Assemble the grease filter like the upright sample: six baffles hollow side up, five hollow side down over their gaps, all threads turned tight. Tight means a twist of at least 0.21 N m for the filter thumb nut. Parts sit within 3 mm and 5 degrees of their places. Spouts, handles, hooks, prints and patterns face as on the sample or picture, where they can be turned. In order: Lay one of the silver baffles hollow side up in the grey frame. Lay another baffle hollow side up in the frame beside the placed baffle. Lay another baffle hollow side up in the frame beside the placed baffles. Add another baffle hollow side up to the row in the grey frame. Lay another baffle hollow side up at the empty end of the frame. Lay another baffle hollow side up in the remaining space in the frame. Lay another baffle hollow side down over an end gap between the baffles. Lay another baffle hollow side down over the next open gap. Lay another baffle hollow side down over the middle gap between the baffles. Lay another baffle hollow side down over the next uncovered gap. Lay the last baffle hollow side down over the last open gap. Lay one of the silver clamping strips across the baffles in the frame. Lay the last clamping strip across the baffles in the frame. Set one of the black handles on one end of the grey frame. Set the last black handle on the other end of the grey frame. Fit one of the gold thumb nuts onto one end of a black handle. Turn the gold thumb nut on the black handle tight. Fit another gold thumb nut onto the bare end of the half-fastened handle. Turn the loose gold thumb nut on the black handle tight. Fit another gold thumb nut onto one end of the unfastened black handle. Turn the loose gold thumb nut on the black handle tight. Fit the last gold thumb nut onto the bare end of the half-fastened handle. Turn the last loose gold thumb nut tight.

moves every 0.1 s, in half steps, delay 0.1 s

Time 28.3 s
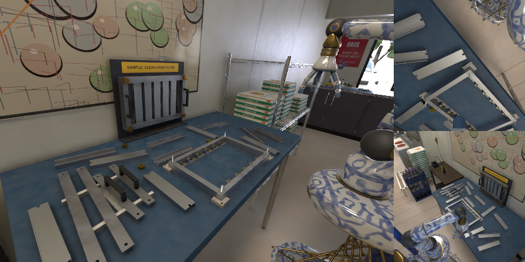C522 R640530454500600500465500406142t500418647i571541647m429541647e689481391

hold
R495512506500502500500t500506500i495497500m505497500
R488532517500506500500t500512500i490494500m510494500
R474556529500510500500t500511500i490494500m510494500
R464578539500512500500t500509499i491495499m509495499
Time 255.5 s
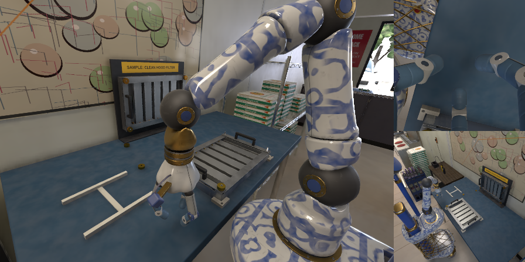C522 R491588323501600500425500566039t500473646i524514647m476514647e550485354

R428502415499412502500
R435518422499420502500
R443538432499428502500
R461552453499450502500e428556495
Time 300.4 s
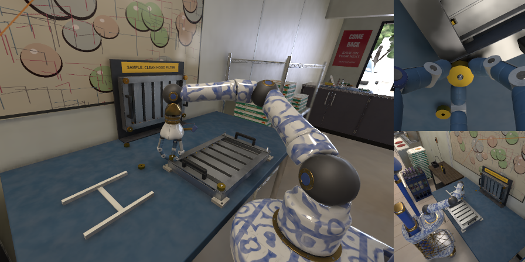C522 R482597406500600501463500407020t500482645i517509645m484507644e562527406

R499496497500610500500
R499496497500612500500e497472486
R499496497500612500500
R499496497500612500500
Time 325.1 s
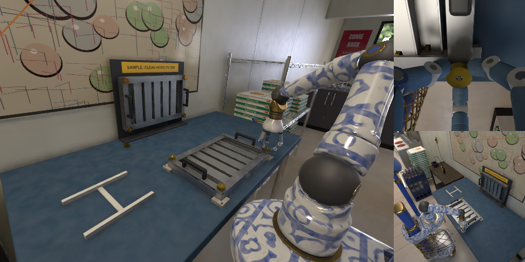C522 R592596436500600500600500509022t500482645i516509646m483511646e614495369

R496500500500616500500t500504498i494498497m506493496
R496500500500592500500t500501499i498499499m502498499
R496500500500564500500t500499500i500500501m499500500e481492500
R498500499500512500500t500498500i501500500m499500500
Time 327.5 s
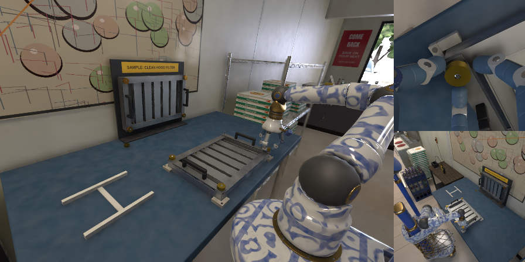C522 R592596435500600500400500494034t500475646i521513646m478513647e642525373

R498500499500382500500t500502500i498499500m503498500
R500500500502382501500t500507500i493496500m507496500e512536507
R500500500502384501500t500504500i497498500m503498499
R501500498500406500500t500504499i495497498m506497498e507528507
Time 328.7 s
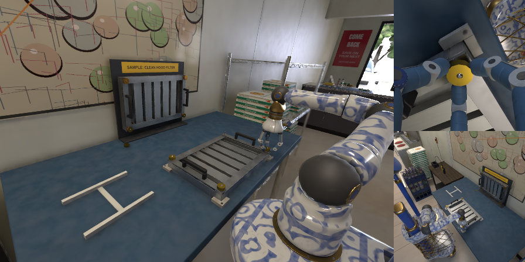C522 R592596435500600500476500403023t500480646i517510646m484509646e645534375

R500500500500582500500
R500500500500606500500e493472493
R500500500499616502500t500505498i493496497m505497498
R500500500499618502500t500506497i492496496m506497497e488466493
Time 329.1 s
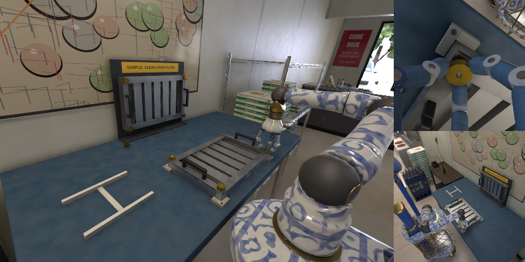C522 R592596436500600500423500437023t500479646i518509646m485509645e643529374

R500500500498620499500t500507497i491496496m507496497
R498500499498618499500e484464492
R498498499500618500500
R499498497500620500500e482462491
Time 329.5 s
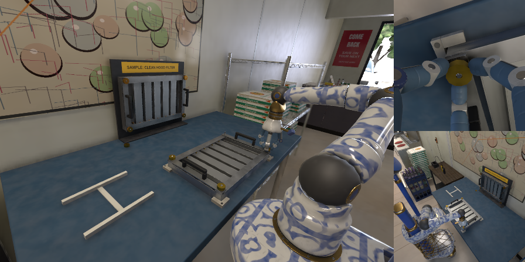C522 R592596436500600500402500519022t500479646i517509646m485508645e640521372

R497498498499618502500
R497500498499618502500e475460491
R497500498500620500500
R497498498500620500500e468458494
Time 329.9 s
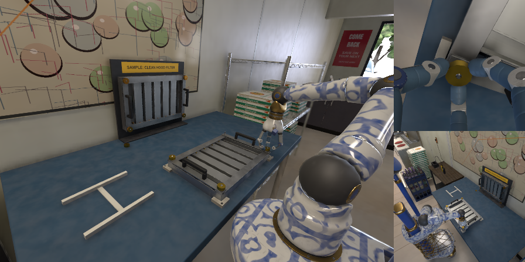C522 R592596436500600500452500588022t500480646i516510645m484508646e634512370

R496498500499618502500i494494497m509497496
R496500500499618502500e465464495
R494500499500618500500
R493500500500618500500e460464496
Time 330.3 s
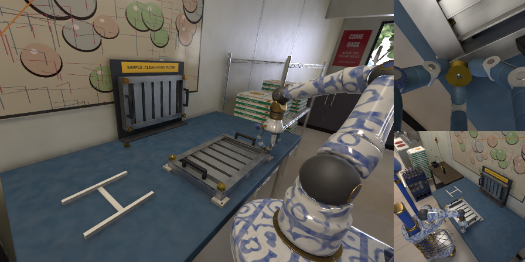C522 R593596435500600500538500592022t500480646i517510646m484509646e626503369

R494500501500616500500
R494500501500616500500e459470498
R494500501500618500500
R493500503500620500500i493494496m509494495e458474500
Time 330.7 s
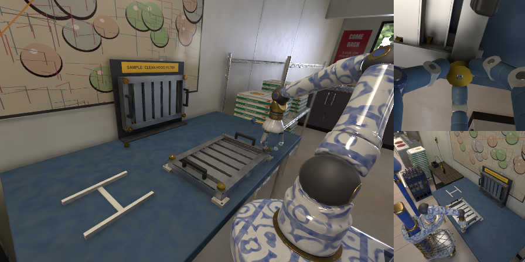C522 R592596435501600500595499531022t500481645i517510646m484510646e618497369

R495500504500620500500
R496500502500614500500t500504498i494495497m506495496e462480500
R496500502500594500500t500501499i498498499m502499499
R496500502502564501500t500499500i501500500m500501500
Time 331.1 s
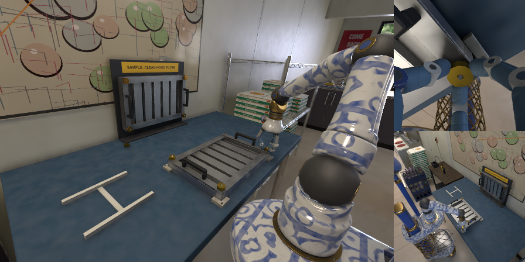C522 R592597435500600499586499449022t500481645i517511646m485510645e610492369

R496498502502512501500t500498500i501500500m499501500
R499500502500462500500t500498500i501501500m498500500e513508501
R499500502500420500500t500498500i501500500m498500500
R500500500500394500500e539520501
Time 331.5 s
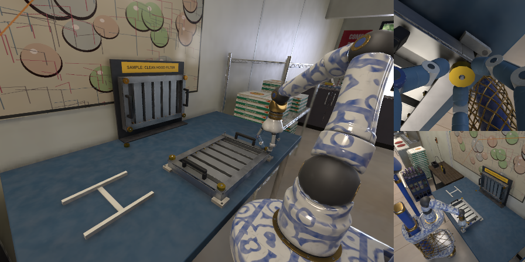C522 R592596436500600500587500451027t500479645i519512646m482511646e611493369

R500500500500382500500i501500500m500501500
R500500500500380500500e546526502
R500500500502380501500
R502500501502382501500e546532502
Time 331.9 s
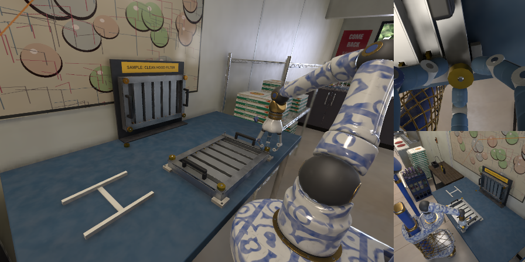C522 R592596435500600500594500534030t500478645i520512646m480512646e620498369

R500500500500382500500m502500499
R500500500500380500500m501500500e543540506
R500500500500384500500
R500500500500382500500e538542507
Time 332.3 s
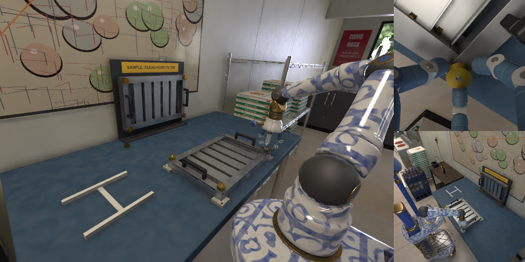C522 R592596436500600500534500594030t500478645i520512646m480512646e629506370

R497500501500382500500t500499501m499500500
R500500500500382500500t500498501i501500500e535542508
R500500500500382500500m498500500
R500502500500384500500e528544508
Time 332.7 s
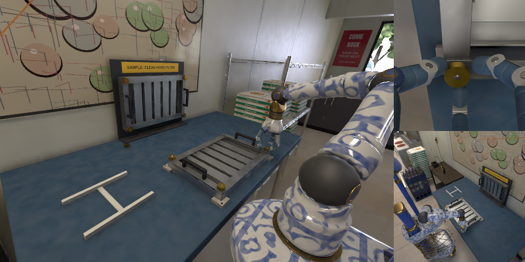C522 R592596436500600500449500586031t500477646i521512646m480512646e636515371

R500502500502384501500t500499500i501501500
R500500500502380501500e524542507
R500500500501382498500
R498500499501382498500e517540510
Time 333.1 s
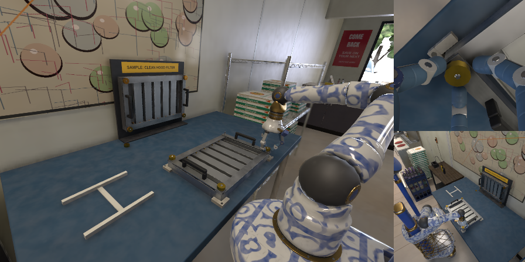C522 R592596436499600500401499516033t500476646i522512646m479512646e641523373

R498500499500380500500
R500500500500380500500t500502500i498499500m502499500e514540508
R500500500500382500500t500507500i493496500m506496500
R500500500500388500500t500504500i497498500m503499500e509534508
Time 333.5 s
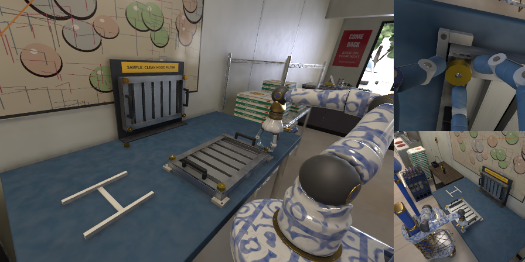C522 R592596436500600500425500434031t500477646i521512646m480512646e644532374

R500500500502406501500t500503499i496497498m504498498
R498500499502430501500t500504497i493496496m506497496
R500500500501464498500t500506497i491494495m508495496
Rt500504498i494495497m504497498
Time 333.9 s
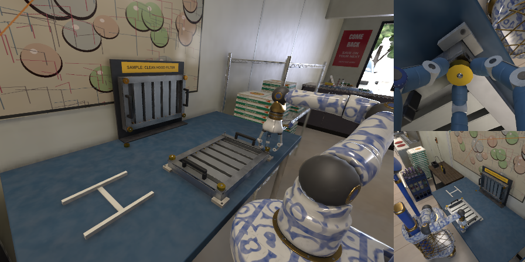C522 R592596435500600500477500403023t500480646i517511646m484509644e645535375

Rt500504499m504498499
Rt500505498i494493497m505497498
R500500500500504500500t500506498i493492496m507496497
R500500500500524500500i492492496e500500500
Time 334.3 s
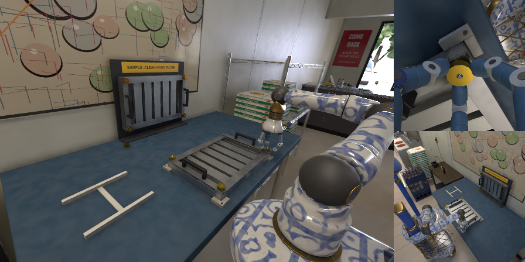C522 R592597435500600500478500402022t500480646i517511646m485509645e645535375

R499500502500550500500
R499500502500582500500t500504499i495495498m503497499
R500498500500606500500i494495497e493470493
R500500500500618500500t500505498i492495496m504496498
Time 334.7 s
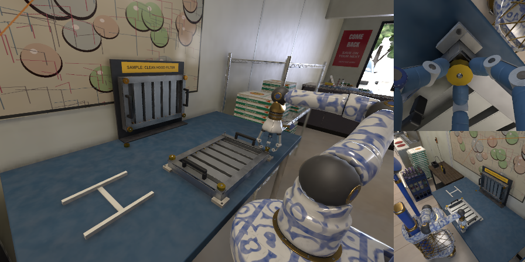C522 R592596436500600500438500422022t500480646i518510646m486510645e644531374

R502500501499618502500t500507497i491495496m505495497e488466493
R501498498497618501500t500508497
R501500498498618499500e485466493
R498500499500620500500m506495497
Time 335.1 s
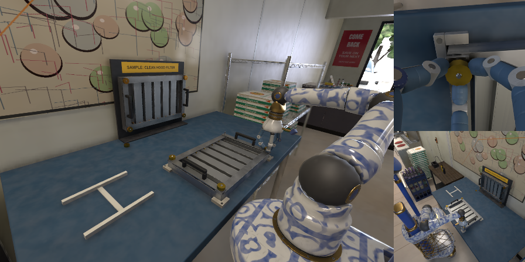C522 R592597436500600500400500498022t500480646i517510646m485509645e641523373

R498498499500618500500e482462491
R499500497499618502500
R498500499499618502500e475460491
R497500498499618502500
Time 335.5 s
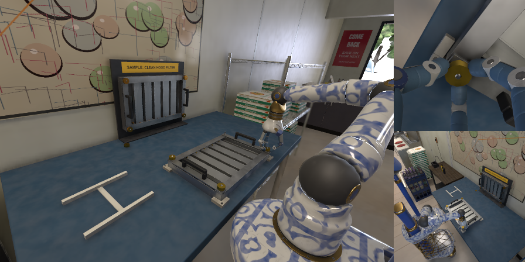C522 R592597436500600500434500575022t500480646i516510646m485509645e636515371

R497500498498620499500e468460494
R497500498498618499500i494494497
R497500498499616502500e468462494
R496498500502618501500
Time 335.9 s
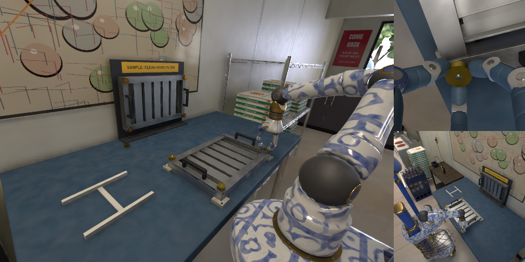C522 R593597436501600500516500599022t500480646i516510646m484509645e629506370

R496500500500618500500e461464495
R496500500500618500500
R494500501499618502500i495493496m508494496e461470499
R494500501500618500500
